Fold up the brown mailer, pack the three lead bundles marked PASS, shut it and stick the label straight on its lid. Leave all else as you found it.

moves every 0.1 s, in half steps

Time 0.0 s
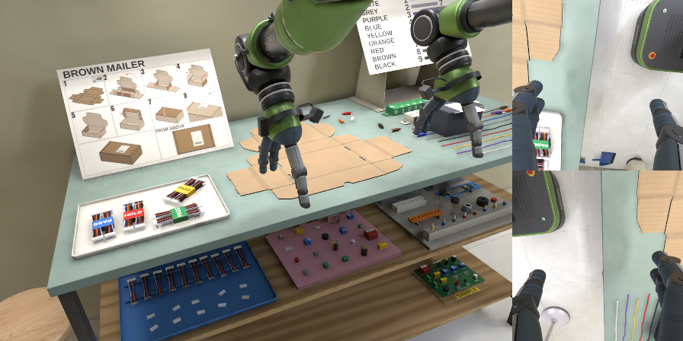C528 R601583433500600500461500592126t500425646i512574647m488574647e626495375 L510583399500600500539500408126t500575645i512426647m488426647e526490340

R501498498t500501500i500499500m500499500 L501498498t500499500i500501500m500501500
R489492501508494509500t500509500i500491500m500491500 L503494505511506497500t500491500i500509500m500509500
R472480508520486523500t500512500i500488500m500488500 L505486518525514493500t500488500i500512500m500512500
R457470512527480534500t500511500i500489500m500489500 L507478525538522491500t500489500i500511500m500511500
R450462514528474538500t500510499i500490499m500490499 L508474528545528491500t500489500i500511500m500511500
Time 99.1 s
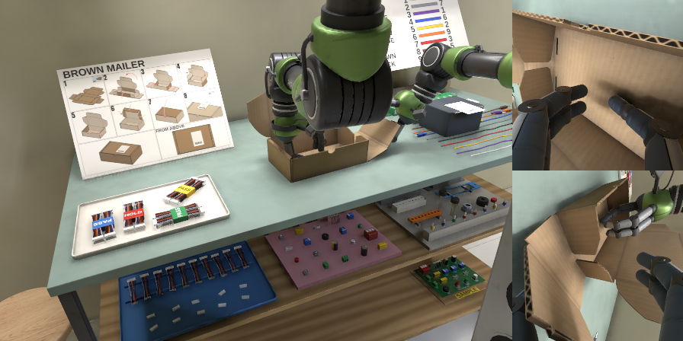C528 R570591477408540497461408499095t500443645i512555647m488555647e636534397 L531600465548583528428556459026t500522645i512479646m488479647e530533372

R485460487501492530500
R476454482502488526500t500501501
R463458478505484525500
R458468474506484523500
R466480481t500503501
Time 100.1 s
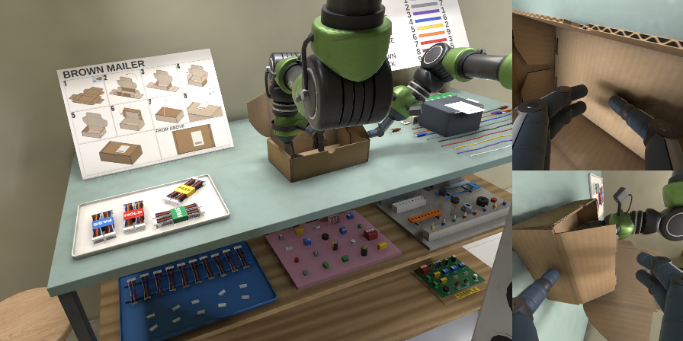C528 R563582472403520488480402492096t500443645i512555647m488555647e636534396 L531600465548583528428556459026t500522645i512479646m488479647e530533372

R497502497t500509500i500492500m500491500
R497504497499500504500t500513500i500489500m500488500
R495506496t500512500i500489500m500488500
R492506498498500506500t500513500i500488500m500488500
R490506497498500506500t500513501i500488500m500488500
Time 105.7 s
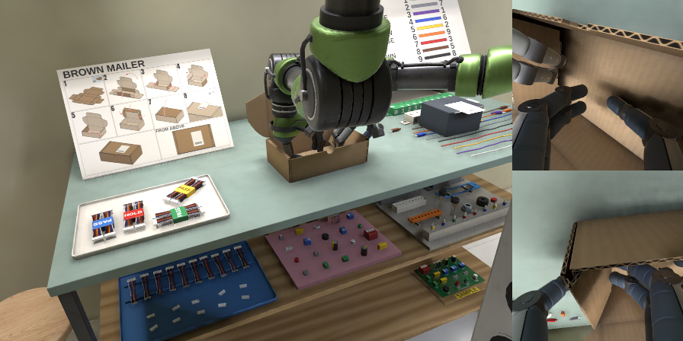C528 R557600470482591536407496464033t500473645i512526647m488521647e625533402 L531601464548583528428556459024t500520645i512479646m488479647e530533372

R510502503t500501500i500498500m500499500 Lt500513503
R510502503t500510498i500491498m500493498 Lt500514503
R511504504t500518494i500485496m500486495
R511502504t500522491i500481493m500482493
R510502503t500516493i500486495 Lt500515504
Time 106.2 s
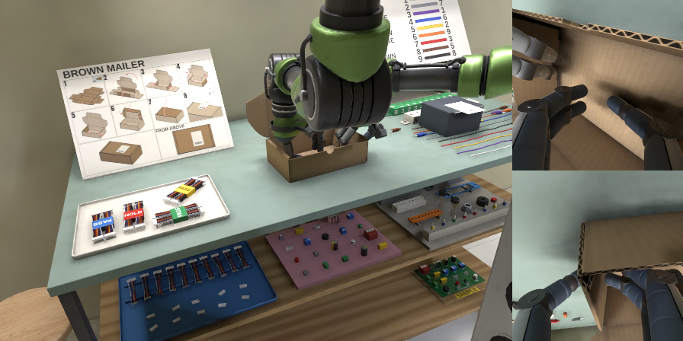C528 R559601470482591536407496464014t500484642i512516644m488514645e626533401 L531601464548583528428556459024t500520645i512479646m488479647e530533372

R506500500t500515494i500488496m500485494
Rt500509497i500492498m500488496
Ri500491498 Lt500516503
Rt500511496i500490497m500486495
Rt500513495i500488496m500485494
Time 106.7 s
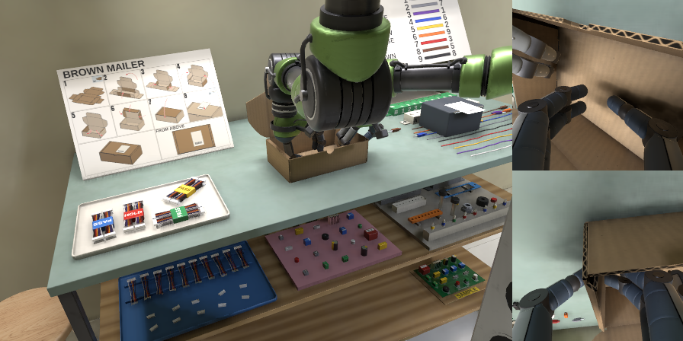C528 R560601471482591536407496464011t500486642i512515645m488513645e627534401 L531601464548583528428556459024t500521645i512479646m488479647e530533372

Lt500517503
Rt500515494i500487495m500483493
hold
Lt500517503
hold
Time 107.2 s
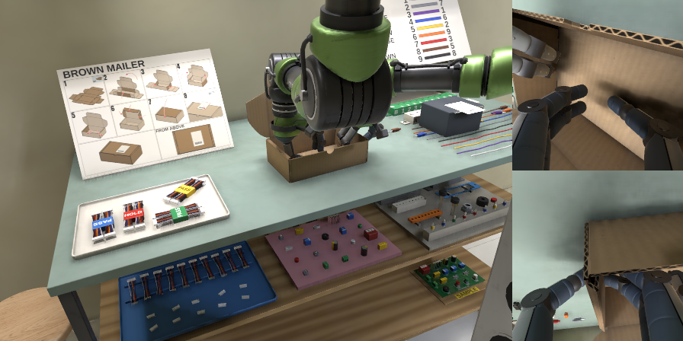C528 R560601471482591536407496464009t500487642i512514645m488512645e627534401 L531600464548583528428556459025t500521645i512479646m488479647e530533372

Lt500518503
R502500501503500497500
R500500500504500493500
R501502498505500491500 Lt500518504
R501502498503500490500
R501502498504500489500i500487495m500482492
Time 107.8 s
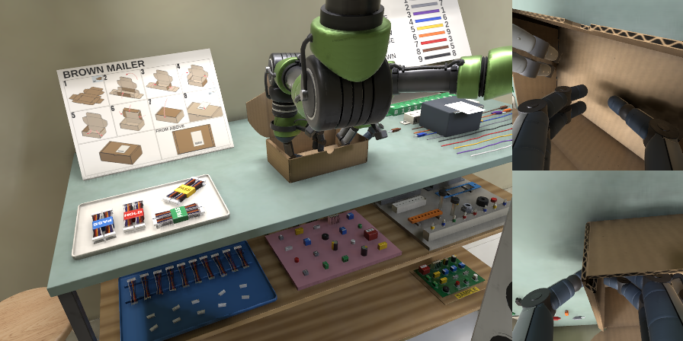C528 R560601471486591539407501464008t500488642i512513645m488512645e625533402 L531600465548583528428556459025t500522645i512479646m488479647e530533372

R499504497504500489500t500510497i500490497m500486495
Rt500509497i500491497m500487495
Rt500512495i500490496m500486494 Lt500518503
R502504501t500515494i500489496m500485494
Rt500516493i500488495m500484493 Lt500519503
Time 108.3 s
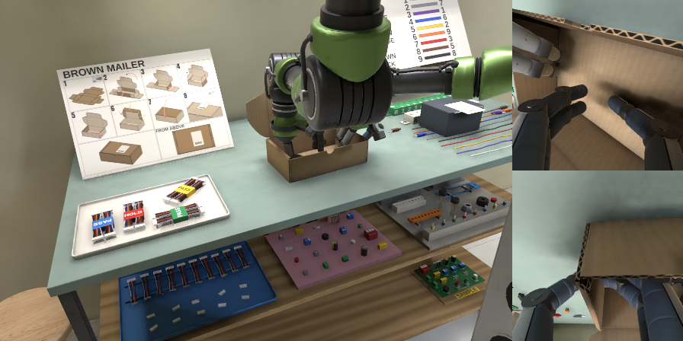C528 R560601471491591540407507464008t500487643i512512645m488511645e623533403 L531600465548583528428556459025t500522645i512479646m488479647e530533372

Rt500516493i500487495
Rm500483493
hold
hold
hold
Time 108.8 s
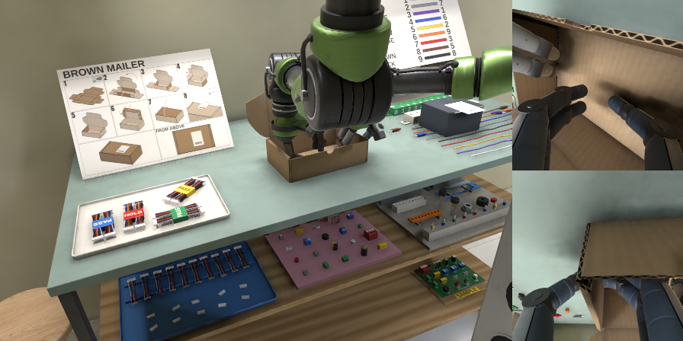C528 R560601471491591540407507463007t500487643i512512645m488510646e623533403 L531600465548583528428556459025t500522645i512479646m488479647e530533372

R500506500
R500510500
R500512500
R501514498 Lt500519503
hold
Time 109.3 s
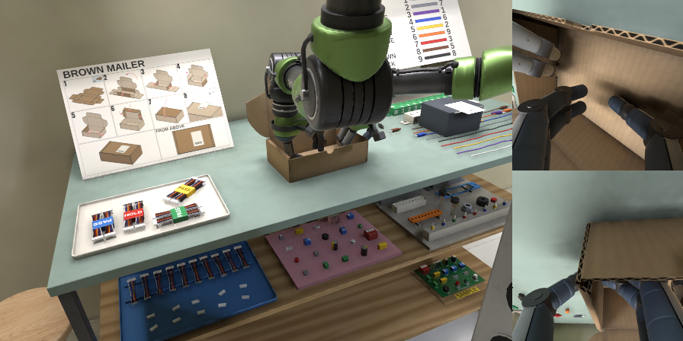C528 R560602471491591541407507464006t500487642i512511645m488509645e623533403 L531600465548583529428556459026t500522645i512479646m488479647e530533372

hold
hold
R500514500t500511496i500493497m500488494
Rt500509497i500495498m500490495
Rt500507498i500497499m500492496
Rt500506499i500498500m500493497
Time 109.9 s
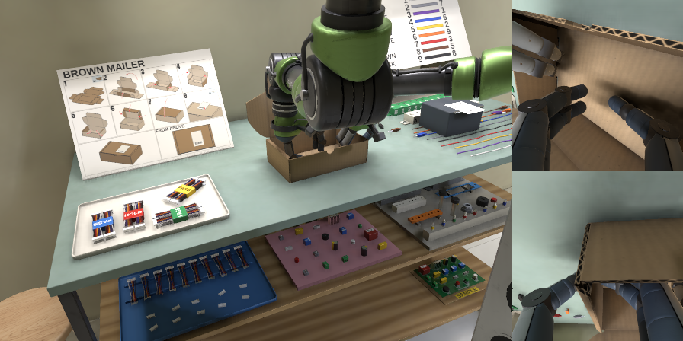C528 R560602471491591541407507464006t500487643i512510644m488509645e623533403 L531600465548583529428556459026t500522645i512479646m488479647e530533372

Rt500505499i500499500m500494498
R503512499t500505499i500500501m500495499
Rt500505499i500501501m500496499
Ri500502501
hold
Rt500505498m500496499
hold
Ri500503502
R503510499497500501500t500510496i500498501m500492497 L504492495t500528501i500491500m500491500
R503508499496500505500t500518492i500492498m500486494 L504452495t500539499i500483500m500483500
R504506499495500511500t500518491 L503416497501500498500t500540497i500484500
